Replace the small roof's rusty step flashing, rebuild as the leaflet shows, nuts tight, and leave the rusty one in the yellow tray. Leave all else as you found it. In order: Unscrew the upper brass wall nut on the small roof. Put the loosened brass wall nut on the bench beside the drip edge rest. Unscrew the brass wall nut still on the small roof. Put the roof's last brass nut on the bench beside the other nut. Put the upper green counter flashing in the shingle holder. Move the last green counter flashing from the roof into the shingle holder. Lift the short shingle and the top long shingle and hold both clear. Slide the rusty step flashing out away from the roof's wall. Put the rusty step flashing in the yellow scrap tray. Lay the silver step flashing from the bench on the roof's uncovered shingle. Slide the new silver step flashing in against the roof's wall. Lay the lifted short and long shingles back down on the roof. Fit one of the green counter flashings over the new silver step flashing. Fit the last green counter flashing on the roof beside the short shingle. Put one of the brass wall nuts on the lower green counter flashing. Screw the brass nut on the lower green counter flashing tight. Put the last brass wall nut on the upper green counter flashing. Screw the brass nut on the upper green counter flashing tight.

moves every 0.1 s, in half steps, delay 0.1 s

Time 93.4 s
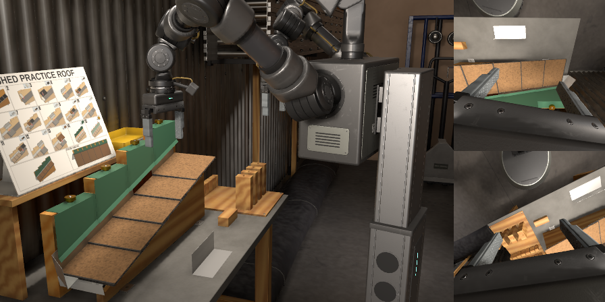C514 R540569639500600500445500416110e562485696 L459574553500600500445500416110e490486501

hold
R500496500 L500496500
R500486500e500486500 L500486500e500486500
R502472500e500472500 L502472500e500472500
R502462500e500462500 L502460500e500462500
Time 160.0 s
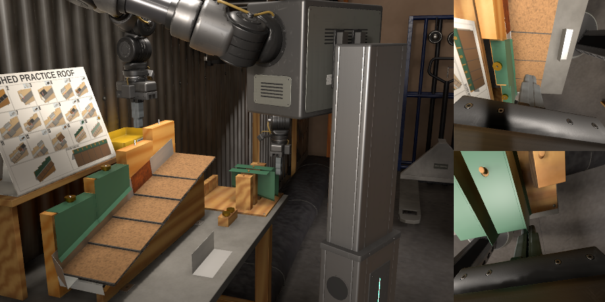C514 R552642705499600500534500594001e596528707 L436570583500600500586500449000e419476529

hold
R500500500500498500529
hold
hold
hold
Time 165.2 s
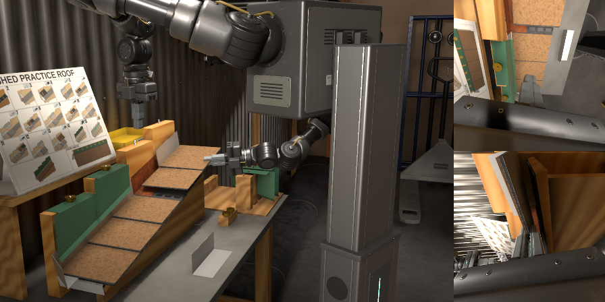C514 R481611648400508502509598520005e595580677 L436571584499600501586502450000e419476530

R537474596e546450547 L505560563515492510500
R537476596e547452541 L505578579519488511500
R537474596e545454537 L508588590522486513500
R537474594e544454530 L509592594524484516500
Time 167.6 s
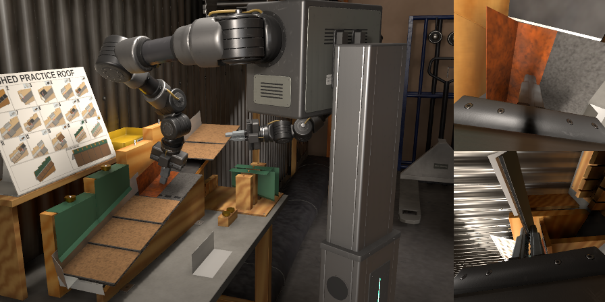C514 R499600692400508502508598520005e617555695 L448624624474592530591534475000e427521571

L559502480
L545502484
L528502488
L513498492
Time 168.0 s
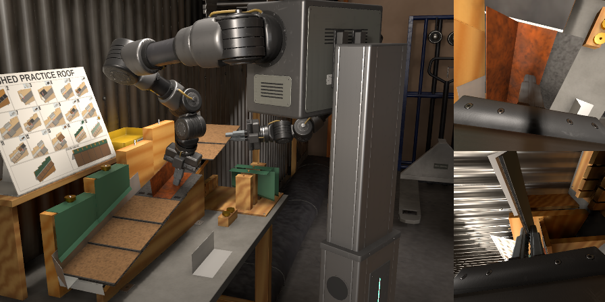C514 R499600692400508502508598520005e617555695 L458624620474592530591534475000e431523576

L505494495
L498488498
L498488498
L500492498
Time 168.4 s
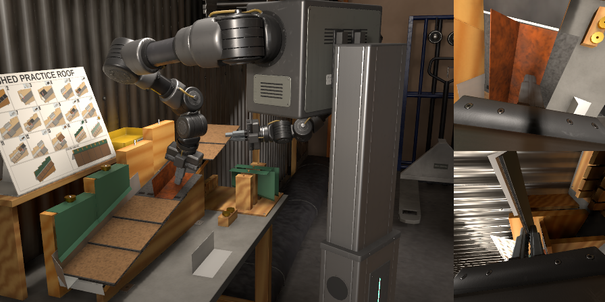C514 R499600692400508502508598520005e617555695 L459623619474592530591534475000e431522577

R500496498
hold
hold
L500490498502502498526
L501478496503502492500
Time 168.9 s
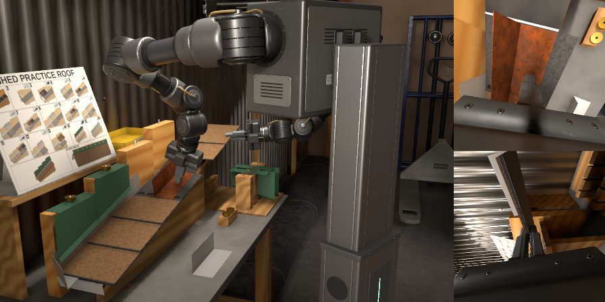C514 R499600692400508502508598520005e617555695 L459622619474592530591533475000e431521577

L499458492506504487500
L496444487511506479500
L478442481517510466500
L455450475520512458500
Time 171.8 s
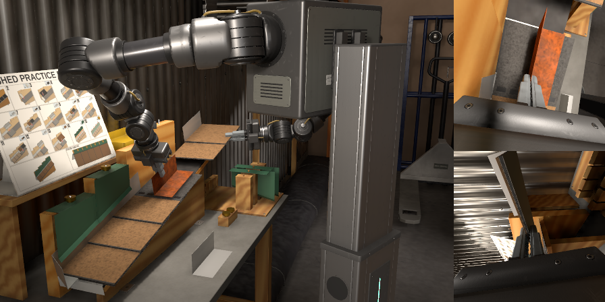C514 R499600692400508502508598520005e617555695 L447614615518585550594500466001e414521531

L502396516496496501500
L505388535494492501500e503414539
L508384546492490503500e509406554
L507384548489490505500
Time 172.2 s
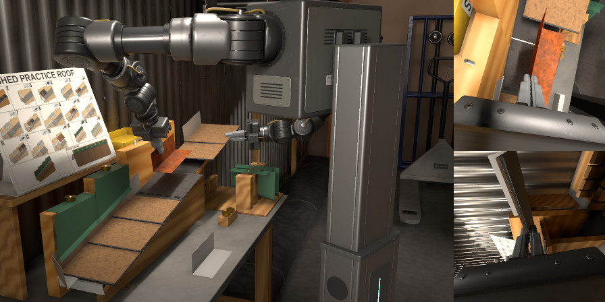C514 R499600692400508502508598520005e617555695 L447593618515586548595500470001e414506533

L499386552490490503500
L482398558492490503500
L454422566492488503500
L427446575492486501500
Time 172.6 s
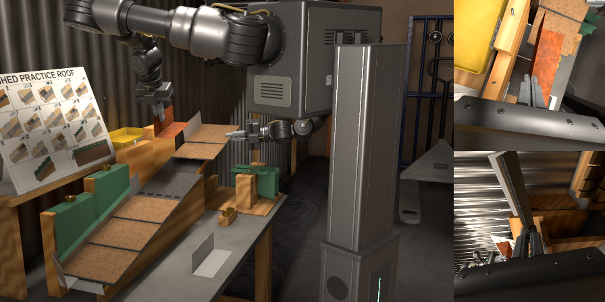C514 R499600692400508502508598520005e617555695 L446570630510590542597500477001e418488545

L410472576494486501500e525482564
L403486575496486501500e528492571
L399490575496484501500e533500579
L401496573496486501500
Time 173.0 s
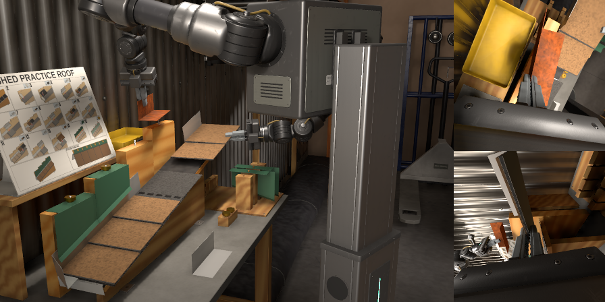C514 R499600692400508502508598520005e617555695 L427562646505592538599500488001e424483559

L405518569496488501500
L416544563496488501500e560552607
L445564545497492504500
L470572526
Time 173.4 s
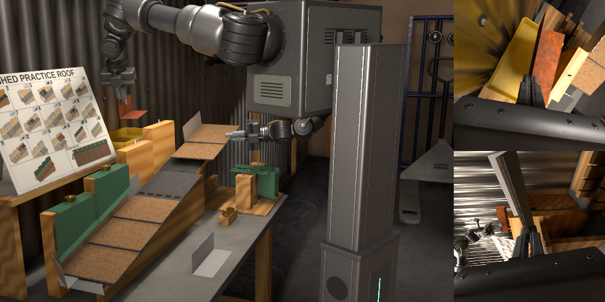C514 R499600692400508502508598520005e617555695 L408565661502594534600499498001e435489581

L487558508
L494538499
L496516497
L500504498
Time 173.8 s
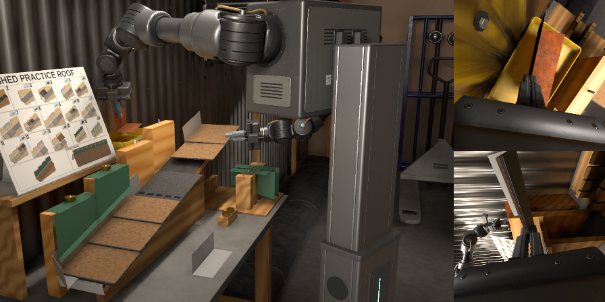C514 R499600692400508502508598520005e617555695 L403577665500594534600500499001e440500589

hold
hold
hold
hold
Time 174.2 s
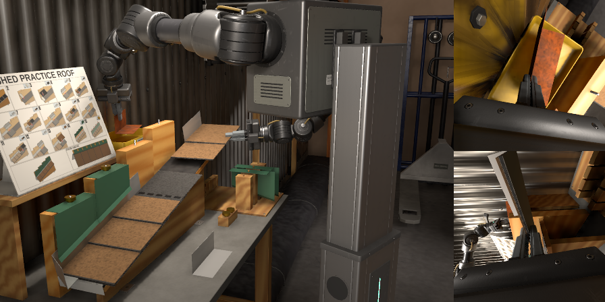C514 R499600692400508502508598520005e617555695 L403578666500594534600500499001e440500589

L499508496502500500500
L499520494
L499538494
L499548496502498500500
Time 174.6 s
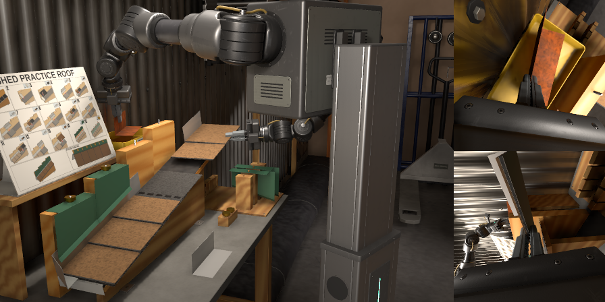C514 R499600692400508502508598520005e617555695 L403580665500594534600501499001e439502588

L500542498
L500526498500500500500
L500510500
L502502498
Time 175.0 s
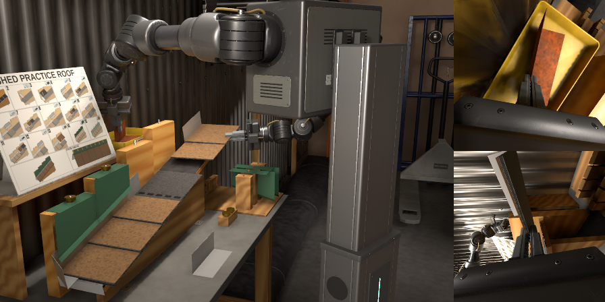C514 R498600692400508502508598520005e617555695 L403589665500594535600500500001e439507588

hold
hold
L498500500500500500525
hold
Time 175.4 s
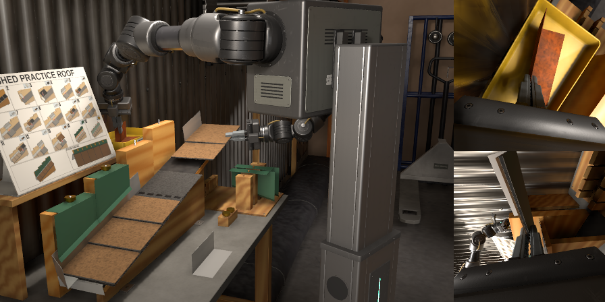C514 R499600692400508502508598520005e617555695 L403589664500594535600500499001e439508588

hold
hold
hold
hold
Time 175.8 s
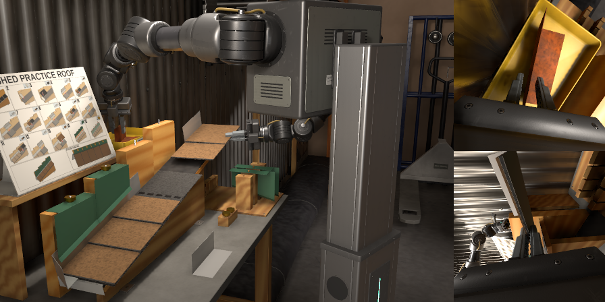C514 R499600692400508502508598520005e617555695 L403590665500594534600500499026e439508589

L500496498
L501488496
L501474490
L503448482
L512432471
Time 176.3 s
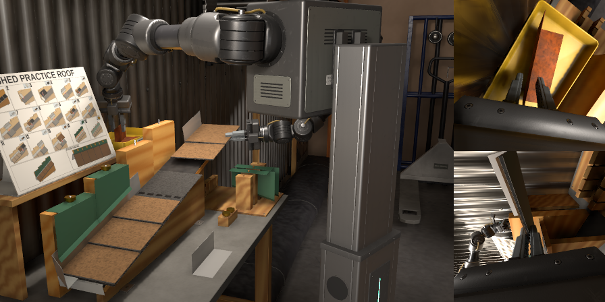C514 R499600692400508502508598520005e617555695 L403587664500594534600500499026e438506587

L541440449e447446420
L570454431
L586462423
L594472420
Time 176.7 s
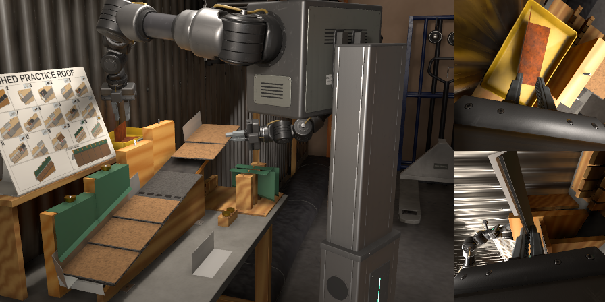C514 R499600692400508502508598520005e617555695 L411575654499594535600501499026e428494571

L598486419
L598498421496502499500
L596520421492506499500e489496466
L591544424490510501500e495506489
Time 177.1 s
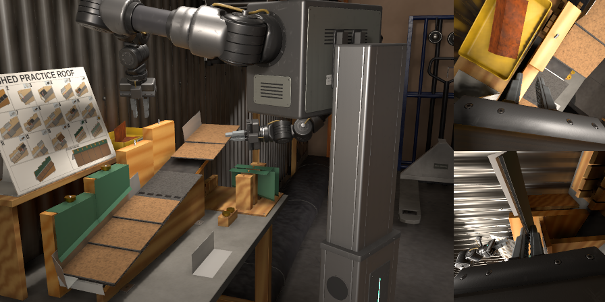C514 R499600692400508502508598520005e617555695 L431571637499594535600502499026e421489555

L585566429486512500500e497522506
L580580433484512500500e501538522
L575584438486512500500e504542529
L576586436486514502500
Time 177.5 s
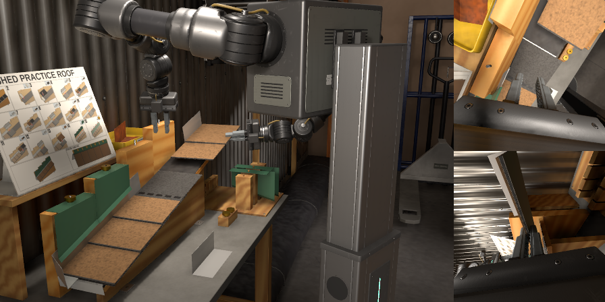C514 R499600692400508502508598520005e617555695 L449583622500597526600502491026e420494555

L574584436486514502500
L574584436484514502500
L572584435484514502500
L570584435486512500500
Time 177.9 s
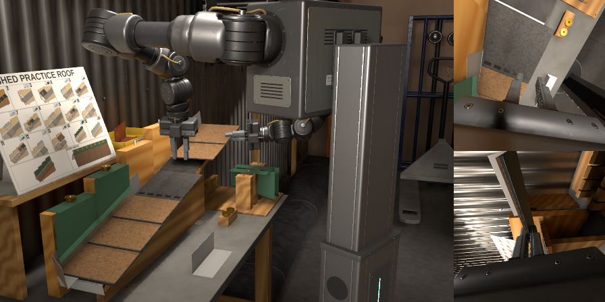C514 R499600692400508502508598520005e617555695 L465602608501599515598502480026e422505564

L558586431488510500500e524574534
L547590424490510503500
L532590420492508501500
L520588418494506501500
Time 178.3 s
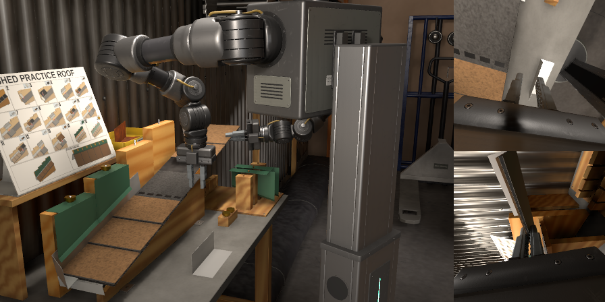C514 R499600692400508502508598520005e617555695 L478622593500600506596501472026e427522571

L511578425496506501500e501588450
L509566437496504499500e498578441
L504546454496502499500e500552456
L504528472
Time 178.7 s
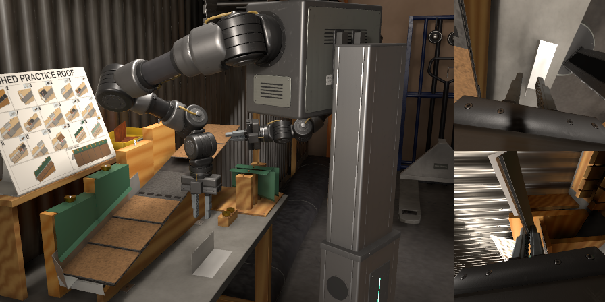C514 R499600692400508502508598520005e617555695 L481639577500600501595500468026e428541562

L502512488
hold
hold
hold
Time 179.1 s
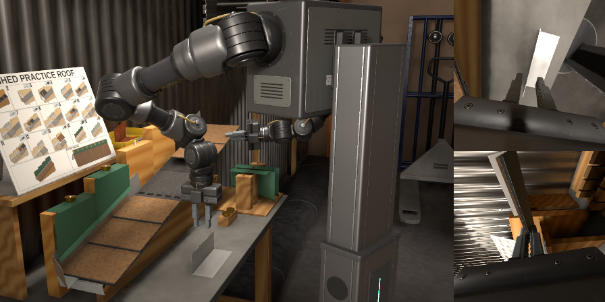C514 R499600692400508502508598520005e617555695 L482643573500600500595500467026e428545558

L502508498
L502520498
L504538501
L502554500500500502500
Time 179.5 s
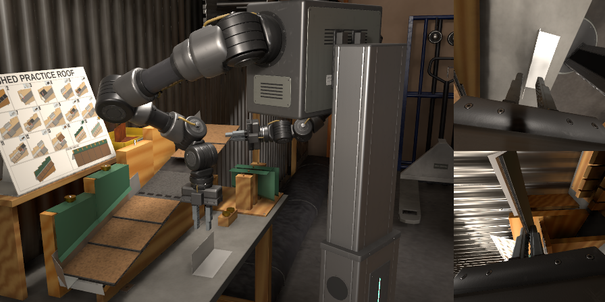C514 R499600692400508502508598520005e617555695 L482645573500600500595500467026e428546557

L502558498
L500552498e514538476
L500540500e510534471
L500526500e507526477
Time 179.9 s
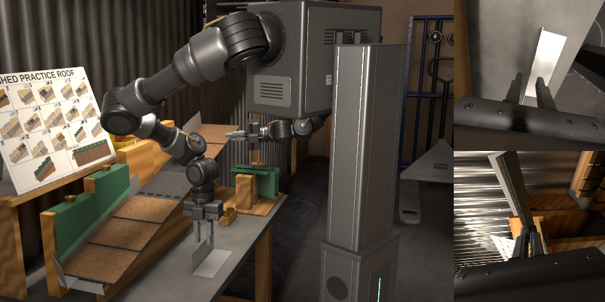C514 R499600692400508502508598520005e617555695 L482657573500600500595500467026e431555554

L502512500
L502502500
hold
hold
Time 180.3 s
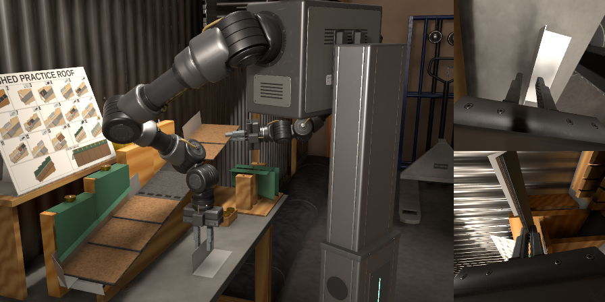C514 R499600692400508502508598520005e617555695 L482660573499600500595501467026e432558551

hold
hold
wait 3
L500500498500500500474
hold
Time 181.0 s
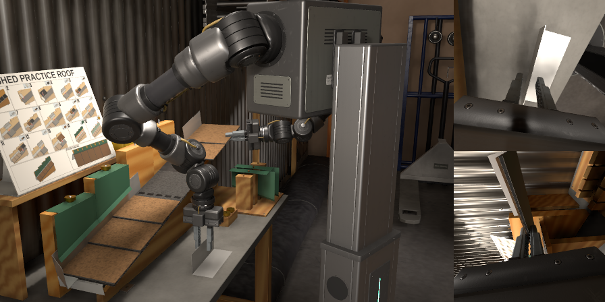C514 R499600692400508502508598520005e617555695 L482660573499600500595501467026e432558551

hold
hold
hold
hold
L502492498
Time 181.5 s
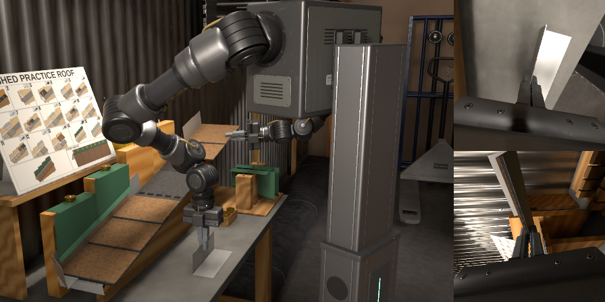C514 R499600692400508502508598520005e617555695 L482660573500600500595500467001e432558551

L502482498
L502462500502500500500
L504438503
L507416509505500497500
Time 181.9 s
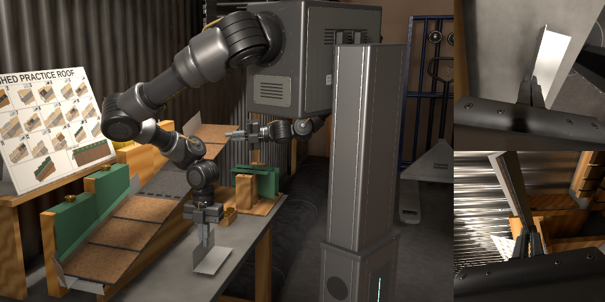C514 R499600692400508502508598520005e617555695 L483656573500600501595501467001e431556552

L509396519511500495500
L509384525515500496500e474426527
L508382527515502494500e477414531
L503384533515502494500
